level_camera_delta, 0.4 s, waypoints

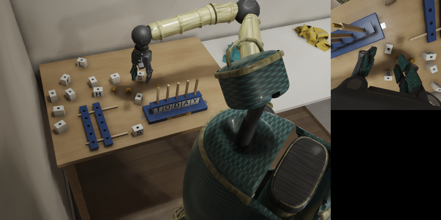R -50 993 1094, 0 100 0, -96 0 27, 57. Base. Camera 1178, 5 75 67, 100 -6 0

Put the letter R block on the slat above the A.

R488597504500492501500 B500500500
